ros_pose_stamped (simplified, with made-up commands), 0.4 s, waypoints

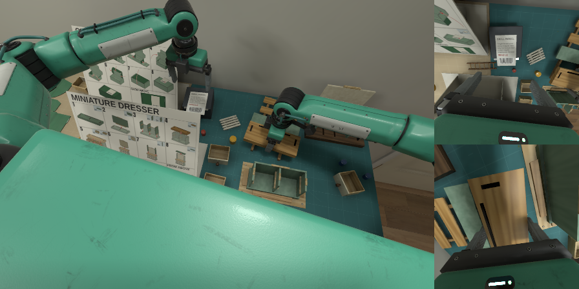R 529 -57 72, 1 0 -100, -100 6 -1, 84. L 557 261 231, 0 0 -100, 0 -100 0, 110. Base. Camera 117 21 725, 44 15 -89, 32 -95 0
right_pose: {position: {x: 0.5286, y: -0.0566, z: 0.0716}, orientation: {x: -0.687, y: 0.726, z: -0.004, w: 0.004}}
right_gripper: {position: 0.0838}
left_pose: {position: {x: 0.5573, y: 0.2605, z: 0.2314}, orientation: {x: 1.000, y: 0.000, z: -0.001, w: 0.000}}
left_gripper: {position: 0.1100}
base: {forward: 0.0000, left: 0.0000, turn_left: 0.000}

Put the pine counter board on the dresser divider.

right_pose: {position: {x: 0.4837, y: -0.0806, z: 0.1616}, orientation: {x: -0.728, y: 0.686, z: -0.002, w: 0.002}}
right_gripper: {position: 0.0737}
left_pose: {position: {x: 0.5571, y: 0.2606, z: 0.2315}, orientation: {x: 1.000, y: 0.000, z: -0.001, w: -0.001}}
